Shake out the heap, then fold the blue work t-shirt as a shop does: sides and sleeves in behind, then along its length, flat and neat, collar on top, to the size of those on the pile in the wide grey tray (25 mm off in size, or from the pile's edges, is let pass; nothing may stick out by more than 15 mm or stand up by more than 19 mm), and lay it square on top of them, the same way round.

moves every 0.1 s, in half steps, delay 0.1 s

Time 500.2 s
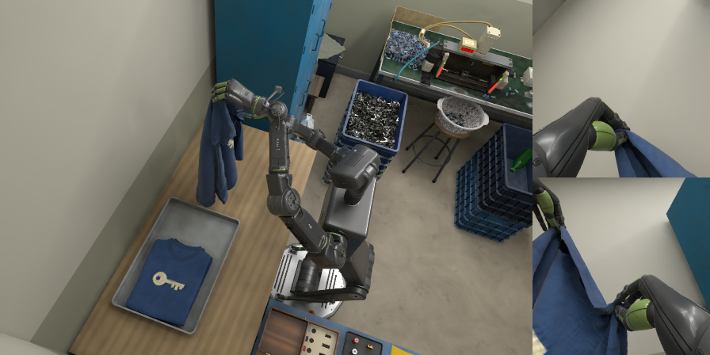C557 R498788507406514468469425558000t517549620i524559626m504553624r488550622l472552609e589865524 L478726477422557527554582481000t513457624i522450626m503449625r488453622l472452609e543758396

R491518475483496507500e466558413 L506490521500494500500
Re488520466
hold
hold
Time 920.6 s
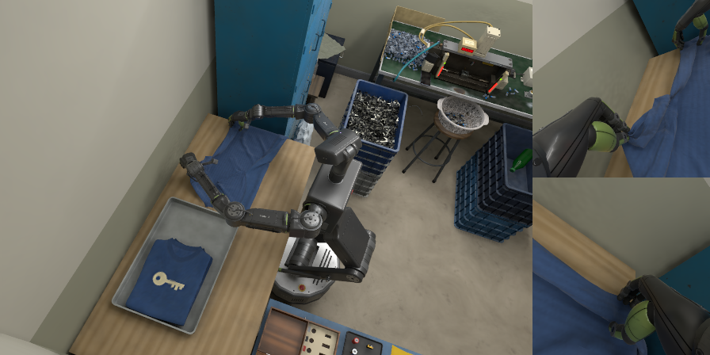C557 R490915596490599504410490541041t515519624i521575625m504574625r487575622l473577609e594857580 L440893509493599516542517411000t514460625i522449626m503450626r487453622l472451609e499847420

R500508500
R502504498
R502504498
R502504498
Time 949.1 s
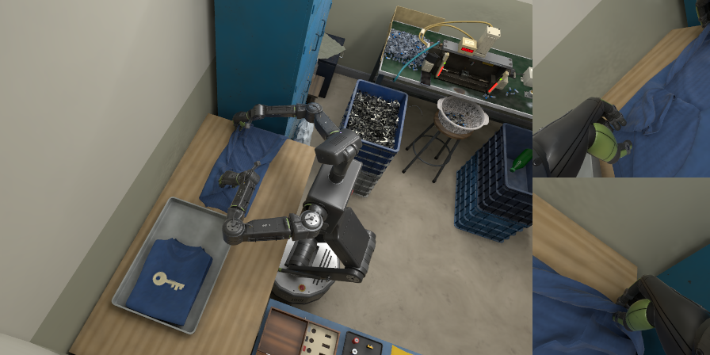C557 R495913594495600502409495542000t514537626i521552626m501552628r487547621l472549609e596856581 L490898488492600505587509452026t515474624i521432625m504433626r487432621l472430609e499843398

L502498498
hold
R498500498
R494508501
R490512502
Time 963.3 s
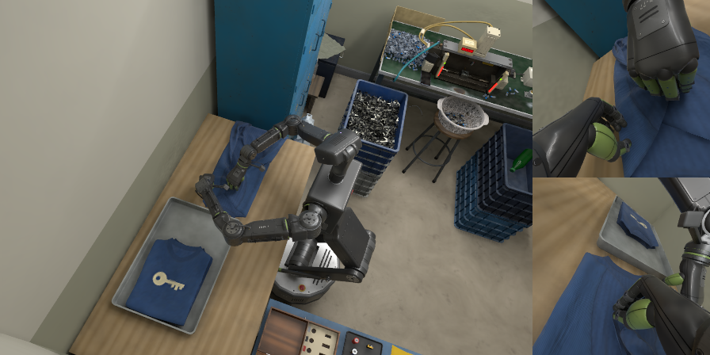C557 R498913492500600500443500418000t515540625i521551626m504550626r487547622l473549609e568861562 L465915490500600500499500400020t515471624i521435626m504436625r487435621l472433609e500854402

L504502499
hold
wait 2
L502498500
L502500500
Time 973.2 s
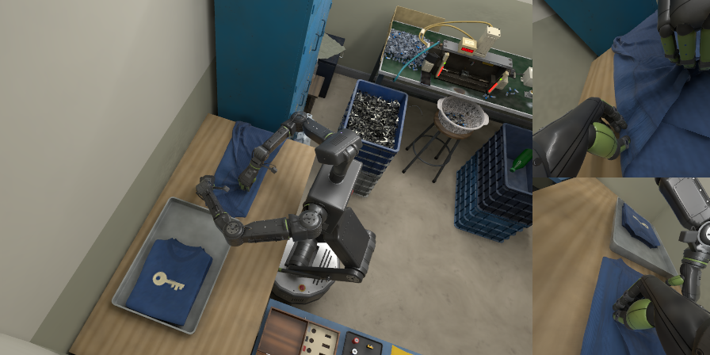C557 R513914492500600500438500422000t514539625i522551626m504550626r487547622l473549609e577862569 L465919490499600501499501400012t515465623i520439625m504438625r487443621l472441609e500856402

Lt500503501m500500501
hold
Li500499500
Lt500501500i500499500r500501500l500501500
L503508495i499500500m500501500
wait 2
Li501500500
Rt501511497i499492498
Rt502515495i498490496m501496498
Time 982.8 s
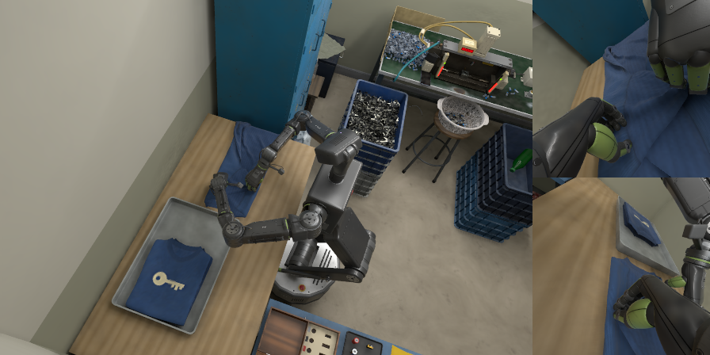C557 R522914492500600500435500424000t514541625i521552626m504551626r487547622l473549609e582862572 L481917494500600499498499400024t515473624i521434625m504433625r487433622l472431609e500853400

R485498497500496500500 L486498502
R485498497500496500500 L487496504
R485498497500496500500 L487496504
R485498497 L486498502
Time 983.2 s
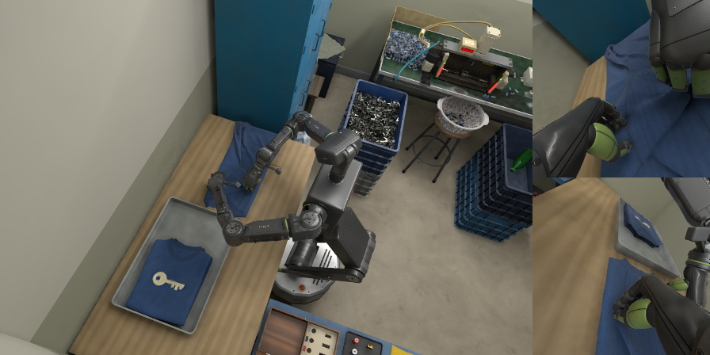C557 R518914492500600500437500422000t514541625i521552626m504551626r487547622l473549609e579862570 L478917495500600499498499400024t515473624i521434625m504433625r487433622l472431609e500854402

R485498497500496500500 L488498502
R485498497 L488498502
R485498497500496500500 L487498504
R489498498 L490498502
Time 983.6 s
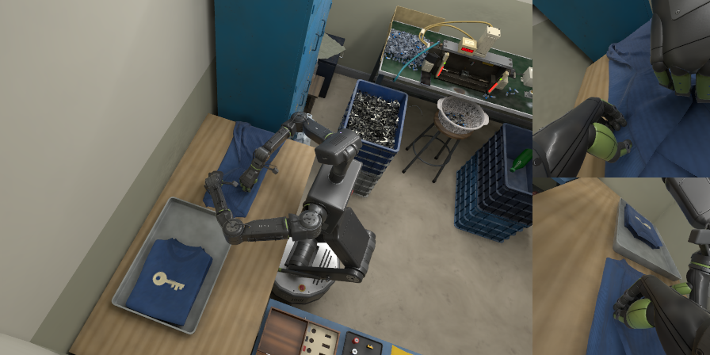C557 R514914491501600500439500421000t514541625i521552626m504551626r487547622l473549609e576862569 L475917496501600499498499400024t515473624i521434625m504433625r487433622l472431609e500854404

hold
L502498500
hold
hold
hold
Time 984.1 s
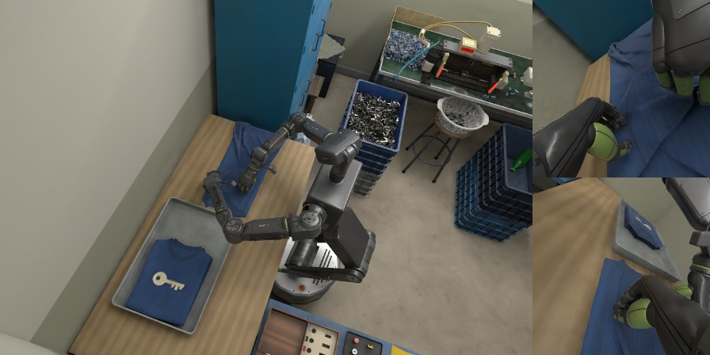C557 R513914491501600500440500420000t514541625i521552626m504551626r487547622l473549609e576862568 L474917496500600499498499400024t515473624i521434625m504433625r487433622l472431609e500854405

hold
hold
hold
R502498502
hold
R502498500
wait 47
R496498499500498502500 L494498501
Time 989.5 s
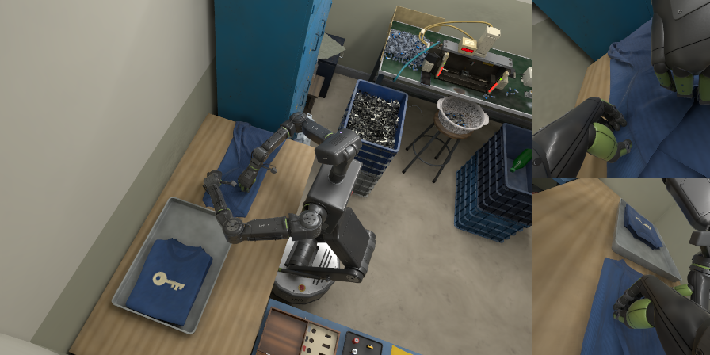C557 R513914491501600500440500420000t514541625i521552626m504551626r487547622l473549609e576862568 L474917496500600499498499400024t515473624i521434625m504433625r487433622l472431609e500854405

R489498498500496502500 L489498504
R485498497500496500500 L487498504
R485500497500496500500 L484498503
R486500499 L484498503
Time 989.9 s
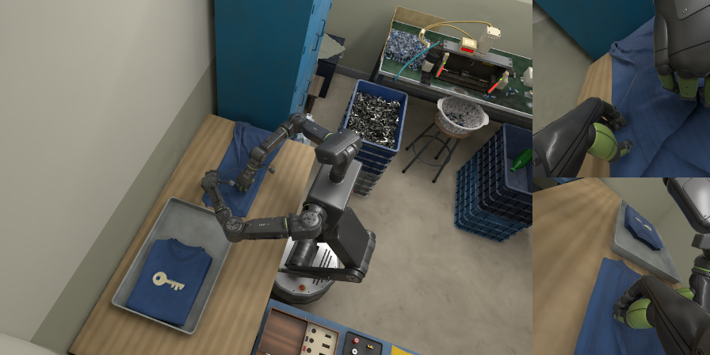C557 R510914490500600500442500418000t514541625i521552626m504551626r487547622l473549609e574862567 L470917497501600499498499400024t515473624i521434625m504433625r487433622l472431609e500855407

R486498499500496502500 L487498504
R486498499 L487498504
R485498497500496500500 L487498504
R485498497500496500500 L487498504
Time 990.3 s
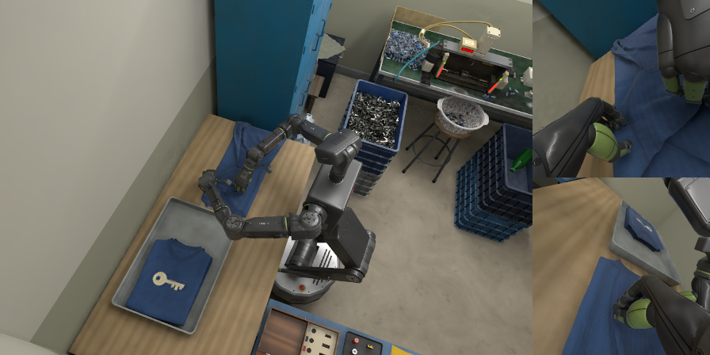C557 R507915490500600500444500417000t514541625i521552626m504551626r487547622l473549609e572862565 L467917498501600499498499400024t515473624i521434625m504433625r487433622l472431609e500856410

R487498498 L487496504
R494498499500498502500
L500498500
R502498500500500500500 L502498500
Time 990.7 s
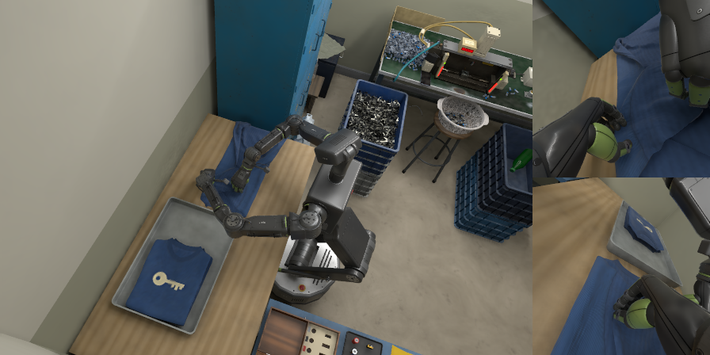C557 R505915490499600500446500416000t514541625i521552626m504551626r487547622l473549609e571862564 L465917499500600499498499400024t515473624i521434625m504433625r487433622l472431609e500856412

hold
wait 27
R504500499 L498498500
Rt503523491i499485494m500493497 L494498499
R506500501t505533484i498479491m500490495 L492498499
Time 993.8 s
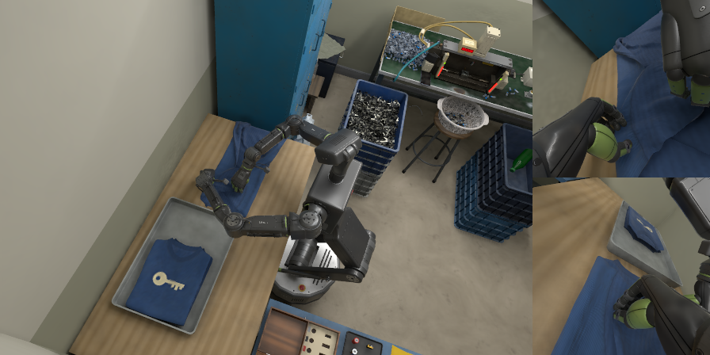C557 R505915490500600500446500416000t514541625i521552626m504551626r487547622l473549609e571862564 L464917499500600499498499400024t515473624i521434625m504433625r487433622l472431609e500856412

R506500501t505535482i497478490 L492498499
Rt503524488i497486494m501497497r500505500l499504501
Rt502503497i499502499m501508500r500510500l499509501
Rt501487499i499512499m500512500r500520502l499515500
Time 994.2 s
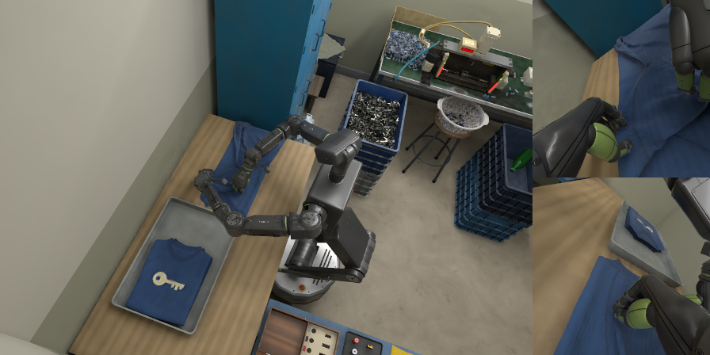C557 R505915490500600500446500416000t514544624i521553626m503551624r487551622l472553610e571863564 L462917499500600499498499400024t515473624i521434625m504433625r487433622l472431609e500856413

Rt501483500i500514499m501516500r500514501l500512500
Rt501482501i500513499m501513500r500507499l499510499
Rt500493501i500507500m501507501r500502498l501506500
Rt500499501
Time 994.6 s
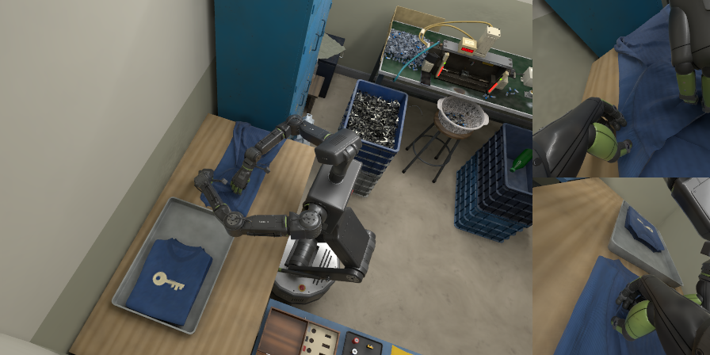C557 R505915490500600500446500416026t515526624i521567625m504567625r487564622l472567609e571863564 L462917499500600499498499400024t515473624i521434625m504433625r487433622l472431609e500856413

Rt500504500i500503500m500502500r500499500l501498500
Rt501508499i500499500m500500499r500498500
Rt501512497i500496499m500498499
Rt501513497i500493499m500496500
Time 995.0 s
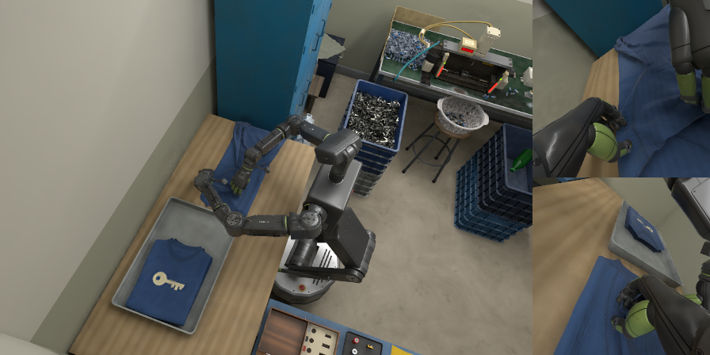C557 R505915490500600500446500416019t516534623i521567625m504567624r487564621l472565609e571863564 L462917499500600499498499400024t515473624i521434625m504433625r487433622l472431609e500856413

Rt501510497m500497500
Rt500504499r500499500l500499500
R504498499t500499501m500499500r500498500l500498500
Rt499496502i500501501r500497500
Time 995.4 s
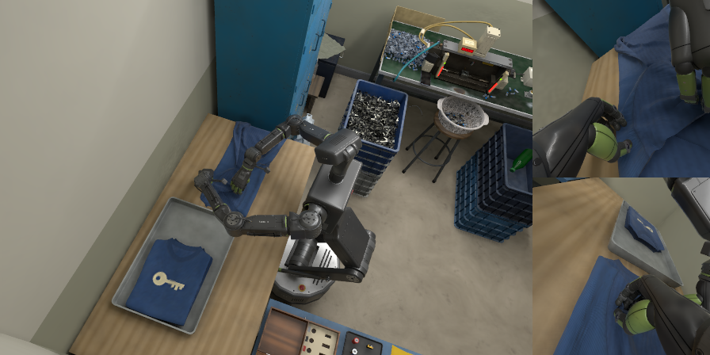C557 R506915490500600500446500416006t516542621i521562624m504564624r487563621l472564609e571863564 L462917499500600499498499400024t515473624i521434625m504433625r487433622l472431609e500856413

Rt499495502m500500501l500498500 L502496500
R504490499r500498500 L500488498
R506482501t500497501r500498500l500498500 L497478496e496486503
R506478501m500499500 L499472496e496480499
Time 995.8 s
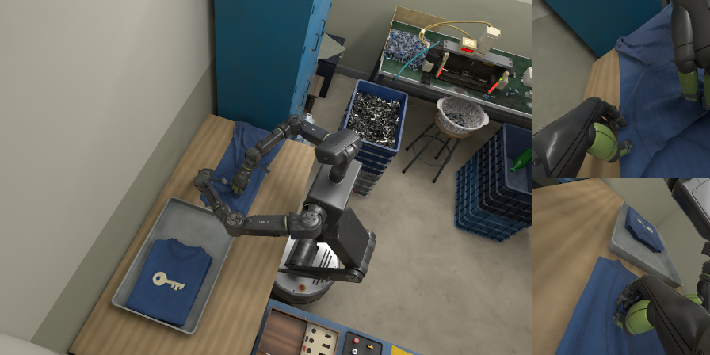C557 R506914490500600500446500416012t515537623i521563625m504564625r487560621l472562609e571862564 L462915498500600499498499400024t515473624i521434625m504433625r487433622l472431609e500855413

R508480501t500498501 L500472498
R508480501 L500472498
R506480501 L499474496
Rr500499500l500499500 L502484498
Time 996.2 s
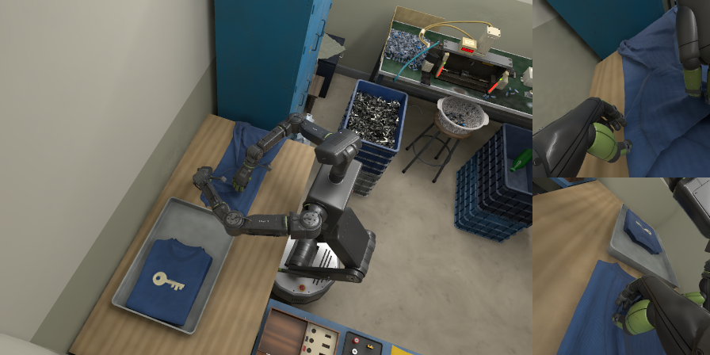C557 R507910490499600500446500416013t515535624i521563625m504563625r487559621l472561609e572860566 L461910498500600499498499400024t515473624i521434625m504433625r487433622l472431609e499852412

L502492500
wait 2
R504498499
hold
R505496503500502500500 L502496498
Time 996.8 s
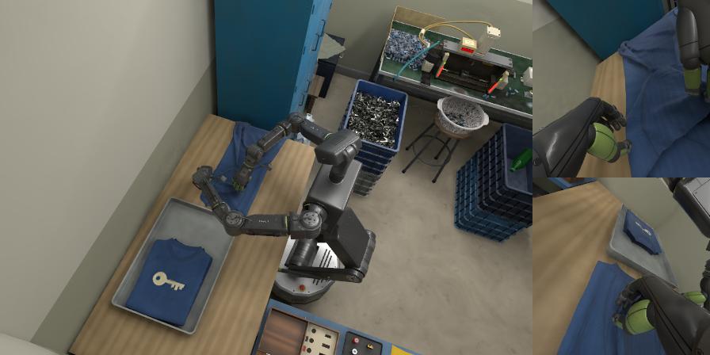C557 R507909490500600500446500416013t515535624i521563625m504563625r487558621l472560609e572860566 L461909498500600499498499400024t515473624i521434625m504433625r487433622l472431609e499851412

R520490511500512500500 L490490490500494500500
R536484520500524500500e532486531 L476484482500490500500
R545482524500530500500e539484534 L472480479500488500500
R545480524500530500500 L474480478500488500500
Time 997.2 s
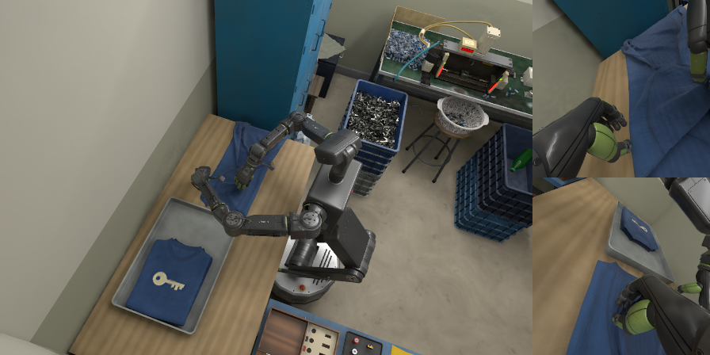C557 R512907493500600500436500423013t515535624i521563625m504563625r487558621l472560609e578858571 L458907495501600499503499400024t515473624i521434625m504433625r487433622l472431609e499850410

R545480524500530500500t500493500i500503500m500502500r500508500l500508500 L474482478500488502500
R545482524500530500500m500503500 L472484479500490502500
R545482526500530500500i500503501 L472480479500490500500
R545482526500530498500 L472480479500488500500
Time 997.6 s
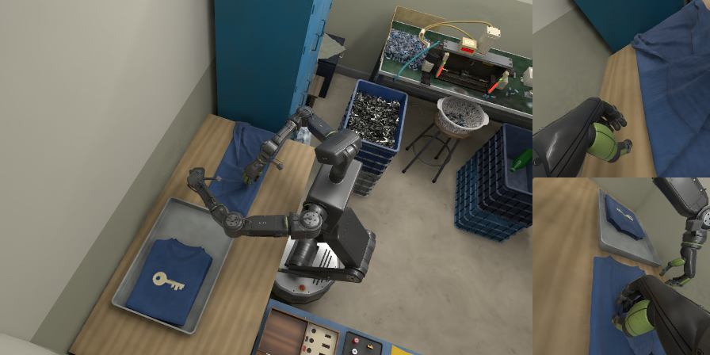C557 R522904499499600500420499440021t515529624i521565625m504566626r487565621l472567609e587857577 L451904491500600500511500401024t515473624i521434625m504433625r487433622l472431609e499848409

R543482525500530498500 L472480479500488500500
R543482523500530500500 L471482477500488500500
R545482524500530500500m501499499 L474482478500488500500
R545482524500530498500 L474482478500488502500
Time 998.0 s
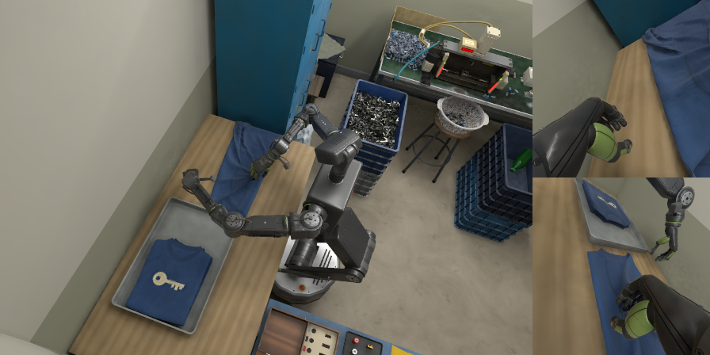C557 R531900505499600500409499459024t515528624i521566626m504567626r487566621l472568609e595856581 L445900486501600499520499402024t515473624i521434625m504433625r487433622l472431609e498847408

R545482524500530498500i500499499 L472480479500490502500
R541484523500528500500 L474482480500490500500
R525490514500516500500i500499500m499500501 L486488488
hold
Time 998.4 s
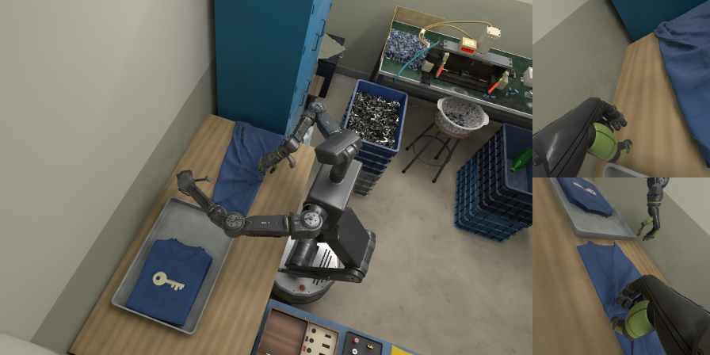C557 R539897510499600500402499480023t515528624i521565625m505566625r487566621l472568609e601855583 L439897482500600500528499404024t515473624i521434625m504433625r487433622l472431609e498845408

R502498500
hold
hold
hold
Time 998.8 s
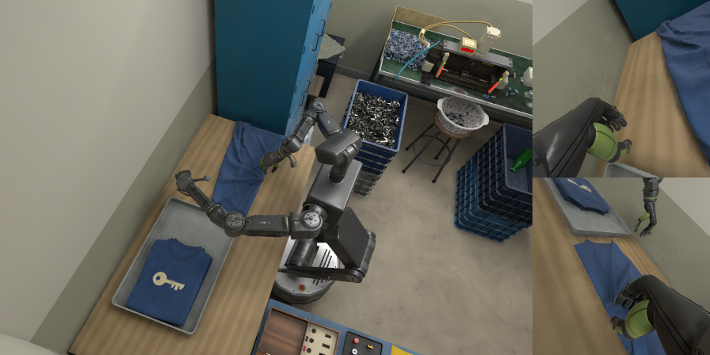C557 R540897511500600500402500480023t515528624i521565626m504566626r487566621l472568609e601855583 L439897482500600499528499404024t515473624i521434625m504433625r487433622l472431609e498845408

hold
L502498498
L504498497
L527502503
L557508510e501492461
L575514511
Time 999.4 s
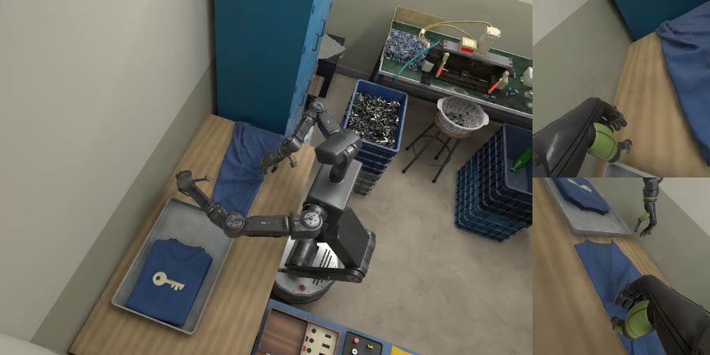C557 R540897511500600500402500480023t515528624i521565626m504566626r487566621l472568609e601855583 L442897482500600500528499404024t515473624i521434625m504433625r487433622l472431609e498845403

L577514513
L576514515502500500500
L576512515
L577514513
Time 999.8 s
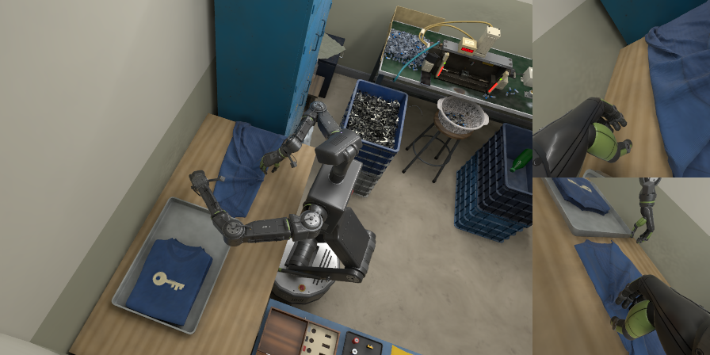C557 R540897510500600500402500480023t515528624i521565626m504566626r487566621l472568609e601855583 L458901486500600500528500404024t515473624i521434625m504433625r487433622l472431609e499844395

L575514513
L573514513
L575512513500500500500e501492494
L576512515
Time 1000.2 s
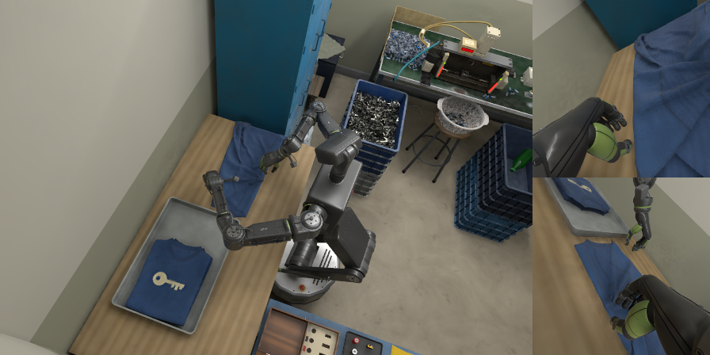C557 R540897511500600500402500480023t515528624i521565626m504566626r487566621l472568609e601855583 L475904489500600500528500404024t515473624i521434625m504433625r487433622l472431609e500843393

L574514515
L561534511500500500500
L542554507
L521546502
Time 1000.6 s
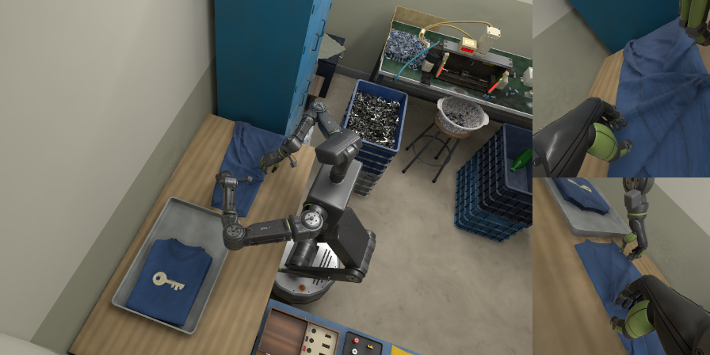C557 R540897511500600500402500480023t515528624i521565626m504566626r487566621l472568609e601855583 L489910492500600500528500404024t515473624i521434625m504433625r487433622l472431609e500847394

L508526499
L502512498
L502510498
hold
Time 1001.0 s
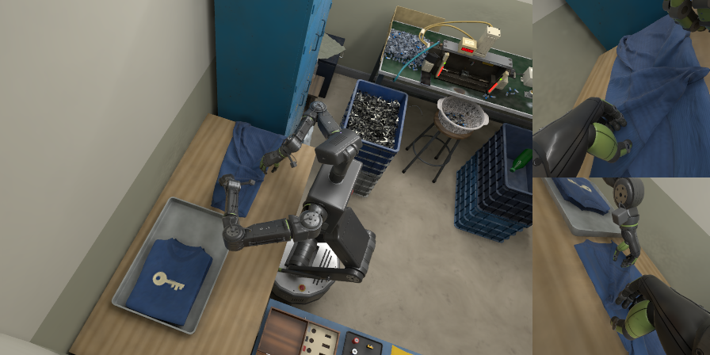C557 R540897511500600500402500480023t515528624i521565626m504566626r487566621l472568609e601855583 L490916492500600500528500404024t515473624i521434625m504433625r487433622l472431609e500849395

L500500500
L500498500
hold
hold
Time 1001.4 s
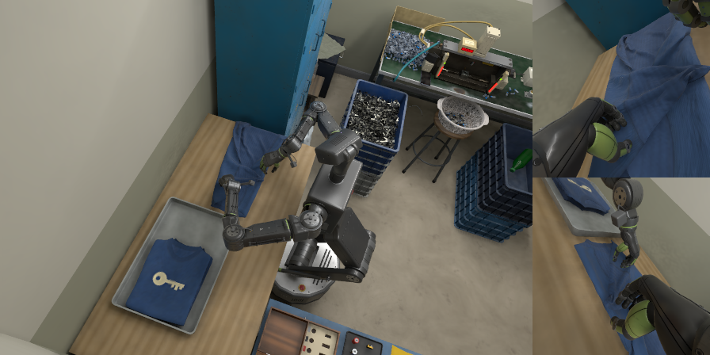C557 R540897511500600500402500480023t515528624i521565626m504566626r487566621l472568609e601855583 L490917492500600500528500404024t515473624i521434625m504433625r487433622l472431609e500849395

L496498499500502500500
L487498496500504500500
L481498497500506500500
L479498498500506500500e498490502
L481496497500506500500
